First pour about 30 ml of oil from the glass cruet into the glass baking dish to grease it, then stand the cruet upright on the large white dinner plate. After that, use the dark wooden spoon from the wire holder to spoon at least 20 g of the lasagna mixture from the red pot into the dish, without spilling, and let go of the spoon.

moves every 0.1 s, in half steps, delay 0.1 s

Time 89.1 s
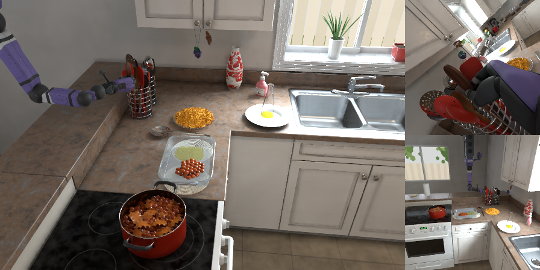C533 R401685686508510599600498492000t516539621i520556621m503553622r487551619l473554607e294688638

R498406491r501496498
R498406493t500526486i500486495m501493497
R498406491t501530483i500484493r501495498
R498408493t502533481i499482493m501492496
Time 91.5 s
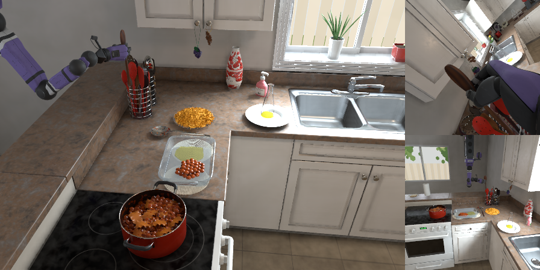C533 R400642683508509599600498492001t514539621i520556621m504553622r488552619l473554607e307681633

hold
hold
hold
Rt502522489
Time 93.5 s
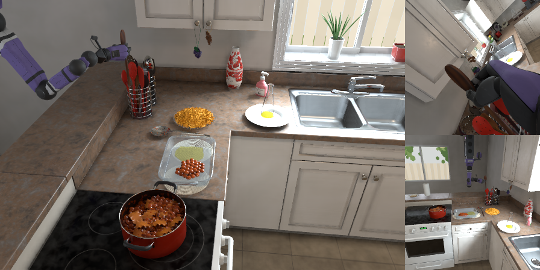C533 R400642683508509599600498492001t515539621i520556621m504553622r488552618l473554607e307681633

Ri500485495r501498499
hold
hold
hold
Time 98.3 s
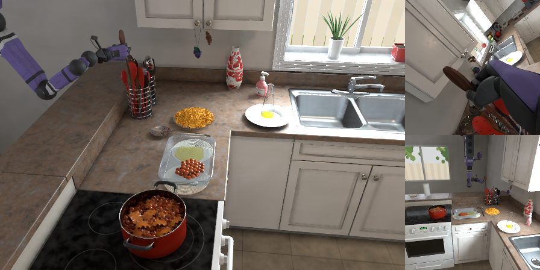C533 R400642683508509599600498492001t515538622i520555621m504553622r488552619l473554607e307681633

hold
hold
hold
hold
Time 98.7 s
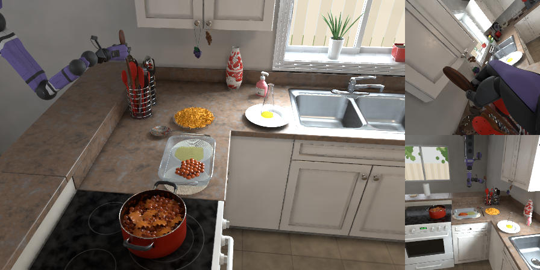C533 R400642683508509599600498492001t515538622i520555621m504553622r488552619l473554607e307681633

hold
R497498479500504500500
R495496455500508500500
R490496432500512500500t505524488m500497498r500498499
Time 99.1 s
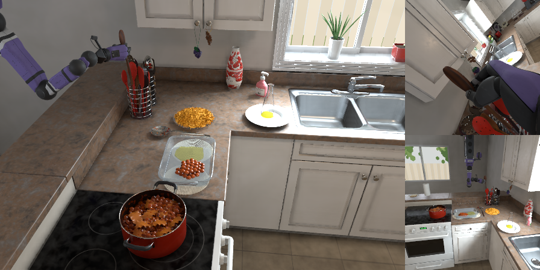C533 R399641681509509599600498491001t515538622i520555621m504553622r488552619l473554607e307681632

R488496423500514500500
R489500419498516500500
R494510424494518499500
R509534449483518496500
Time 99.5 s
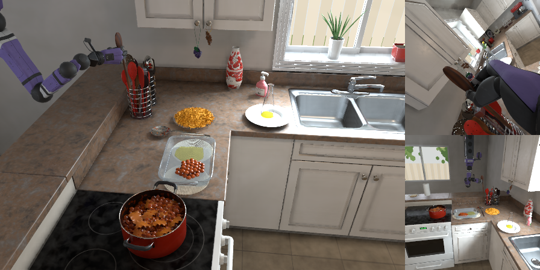C533 R398641666518510598598498482001t515538622i520555621m504553622r488553619l473554607e303682627

R523560473471516493500
R533576490464514495500t505525488i500486495
R533584492461512499500t506529485i500484494m500495498
R531584493460510502500t506532482i499482492m500494497r501497499
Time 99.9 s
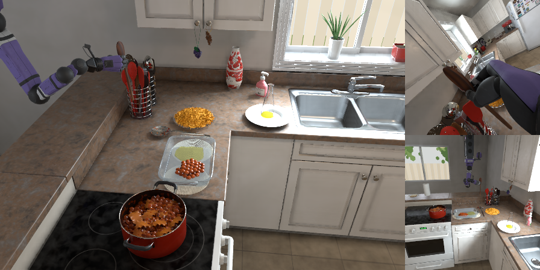C533 R402652659530525592595490472001t515538622i520555621m504553622r488553619l473554607e300684628

R529582491459508506500t506533480
R529580491459504508500r501496498
R529578491461502509500t504533481
R528576488461502509500
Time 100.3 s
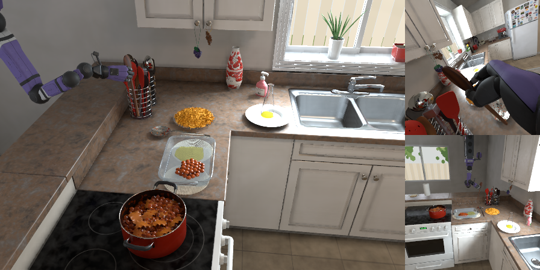C533 R408670656533550580594485471000t517539621i524555621m503554622r488553619l473554607e300685630

R524572487460500511500
R523566483460498511500
R523562483460498511500
R521562481460496513500
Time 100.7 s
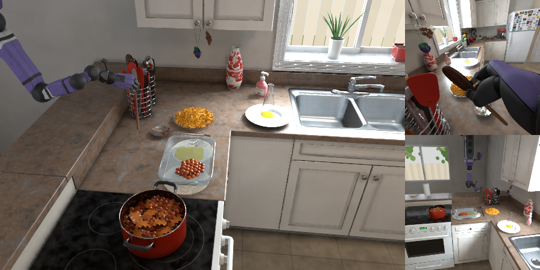C533 R414685653529572563595483475000t517539621i524555621m503554622r488553619l473554607e302684632

R519558480462496513500t504532481i496481491r500497499
R518554476462494513500
R516554477463492516500
R515550473463490516500t504531482i499479491m501493497
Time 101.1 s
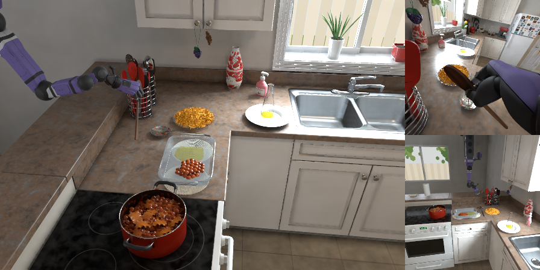C533 R417698648520588542598486483000t516539621i520556621m503553622r488552618l473554607e306682634

R511548472465490518500
R507548471466488520500
R505548470468486521500
R501548469470484521500
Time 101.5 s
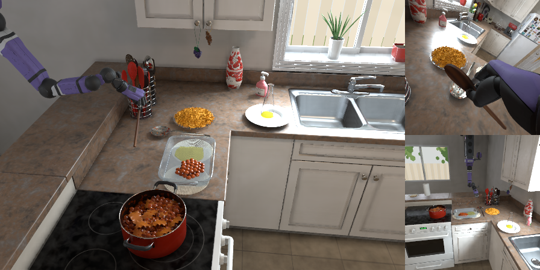C533 R419707643508597523599494491000t516540621i522556621m503554622r488552619l473554607e311679635

R495550470471484524500
R493548471473482526500
R488550472475480527500
R483554471479480528500
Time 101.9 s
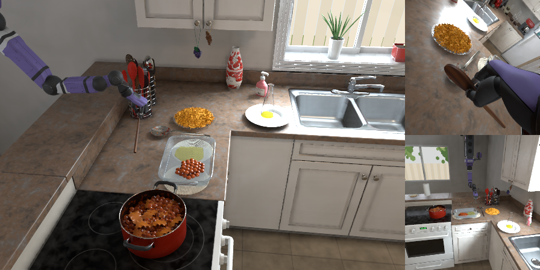C533 R418719635488599501599512504000t516540621i522556621m503554622r488553619l473554607e316676637

R478556472481478528500
R477558469483478529500t503530483i497478490m501492496
R474558471483478529500
R468556471484480529500
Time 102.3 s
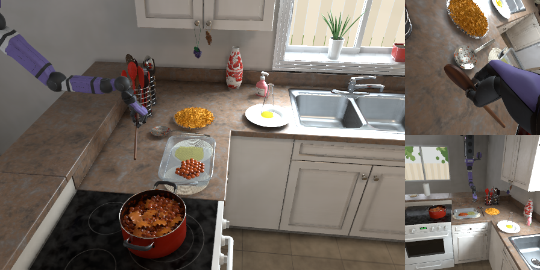C533 R414730629470594484593532515000t516540621i522555621m503554622r488552619l473554607e321672639

R469552476485482525500
R476542480489486518500
R485534486493492511500
R493528494497496505500
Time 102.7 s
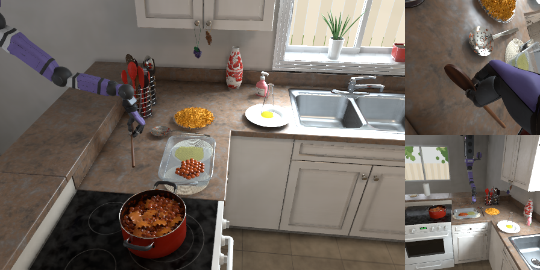C533 R407740623457586472584549522000t516540621i522555621m503554622r488552619l473554607e327666641

R498526500t500523489i498482493m502494497r500498500
R500522500t500520491i498484494r500499500
R500520500
Rt500522489m500496498r500498499
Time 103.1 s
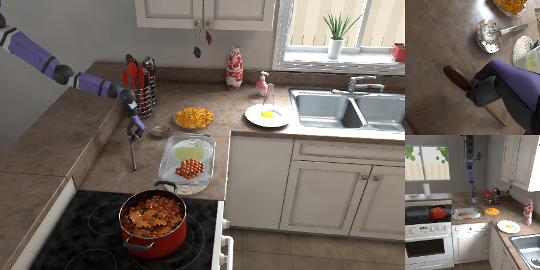C533 R406746622455584470582552523001t516538622i522554621m505553622r488552619l473554607e329664641

hold
Rt502523489i501487495
hold
hold
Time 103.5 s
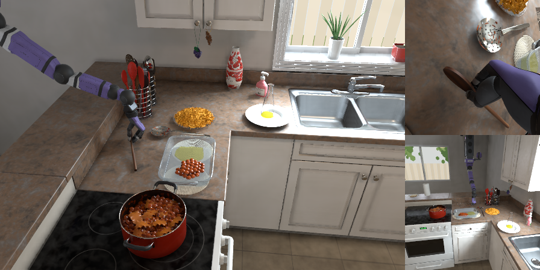C533 R406747622455584470582552523001t514538622i519554621m504553622r488552619l473554607e330664640

hold
hold
hold
hold
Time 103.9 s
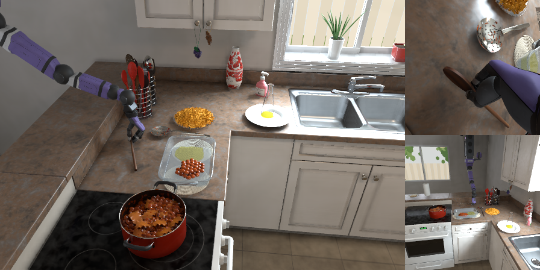C533 R406747622455584470582552523001t514538622i520554621m504553622r488552619l473554607e329664640

hold
hold
hold
hold
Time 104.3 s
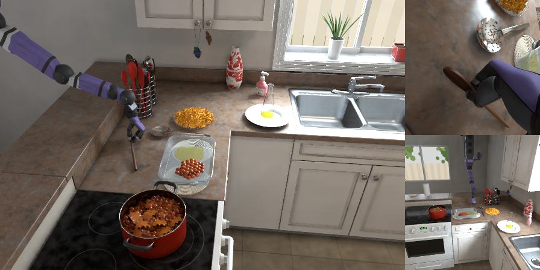C533 R406747622455584470582552523001t514538622i520554621m504553622r488552619l473554607e329664640

hold
hold
Rm500498499r500499500
hold
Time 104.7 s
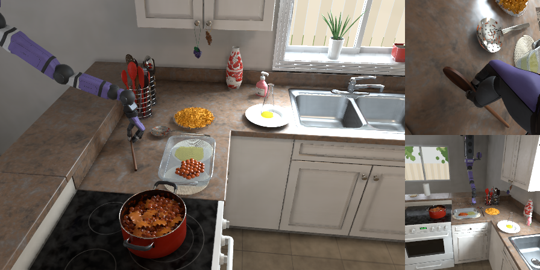C533 R406747622455584470582552523001t514538622i520554621m504553622r488552619l473554607e329664640

hold
hold
hold
hold
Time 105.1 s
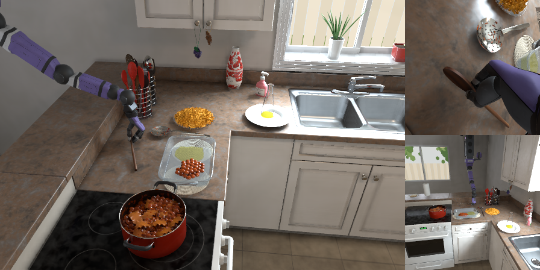C533 R406747622455584470582552523001t514538622i520554621m504553622r488552619l473554607e329664640

hold
hold
hold
hold
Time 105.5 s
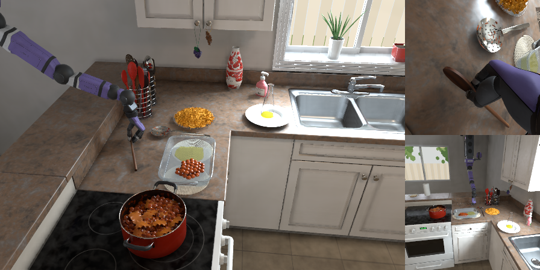C533 R406747622455584470582552523001t514538622i520554621m504553622r488552619l473554607e329664640

hold
Rr501497499
hold
hold
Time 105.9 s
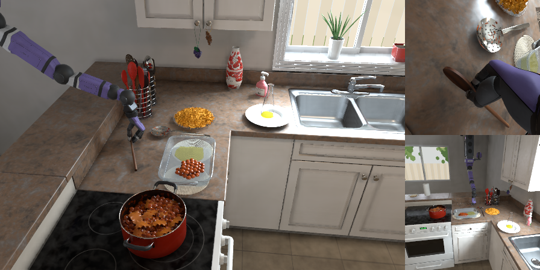C533 R406747622455584470582552523001t514538622i520554621m504553622r488552619l473554607e329664640

hold
hold
hold
R500504500
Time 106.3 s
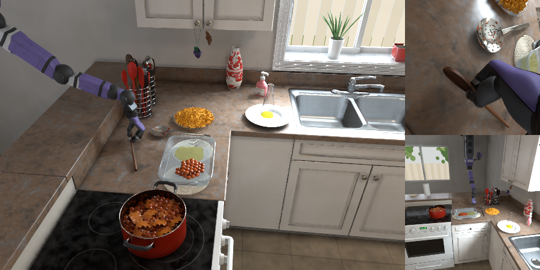C533 R406747622455584470582552523001t514538622i520554621m504553622r488552619l473554607e329664640

R500508500
R500510500
R500510500
R500512500
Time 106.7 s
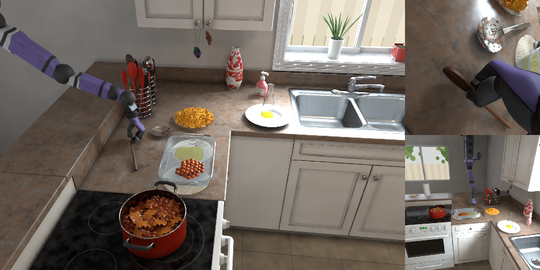C533 R406748622455584470582552523001t515538622i520554621m504553622r488552619l473554607e330663640

R500512500
R500500500t504527486i500485493r500498499
R496498499t504529485i500484493m500497499
Rt504530485i502481492m500495499r500497499l500499500
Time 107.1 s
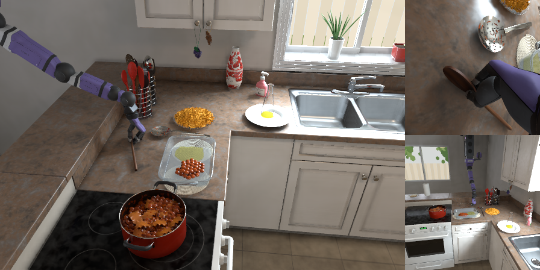C533 R407749623456584470582552523001t514538622i518554621m504553622r488552619l473554607e331662640

Rt503528486
Ri497481492
hold
Rt502530484i500479491m501494497r500496498
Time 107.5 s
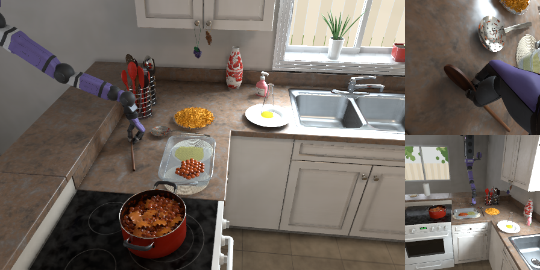C533 R406749622455584470582552523000t516539622i519555621m504553623r488552619l473553607e331662640

Rt503533481i500477489m501492496
Ri499478490
Rt501527486i499482492m500495497r501497499
Rt500523489i499484493m500496498r501498499
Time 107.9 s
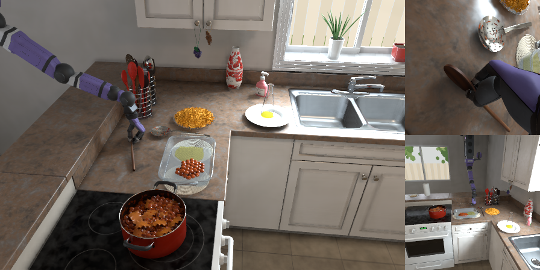C533 R406749622455584470582552523000t516539622i521555621m504553623r487552619l473553607e331662640

hold
Ri501483493
hold
hold
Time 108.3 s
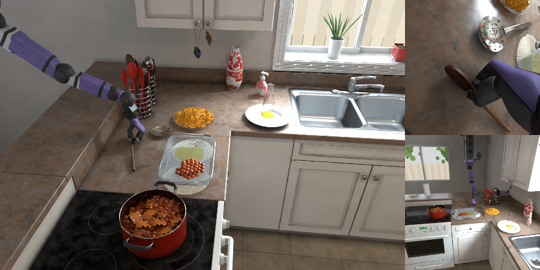C533 R406749622455584470582552523000t514539622i517555621m504553622r488552619l473553607e331662640

hold
hold
hold
hold
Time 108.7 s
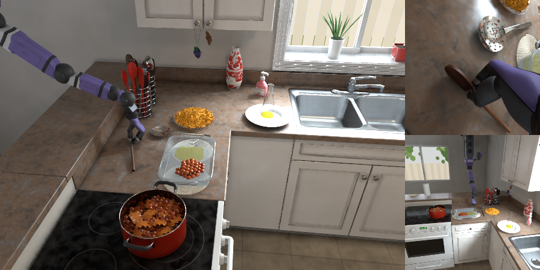C533 R406749622455584470582552523000t514539622i517555621m504553623r488552619l473553607e331662640

hold
Rt501523489i503482493r500499500
hold
hold
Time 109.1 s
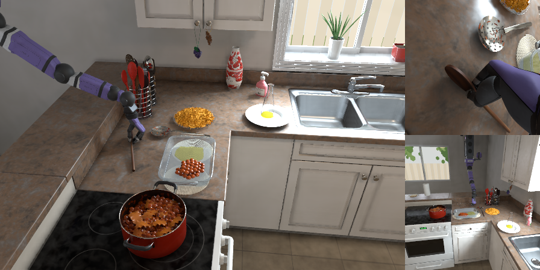C533 R406749622455584470582552523000t514539622i517555621m504553623r488552619l473553607e331662640

hold
Ri502483493r500497499
Rt500514495i501489497m500497499r500498499
Rt500502499i501498500m500499500r501500500
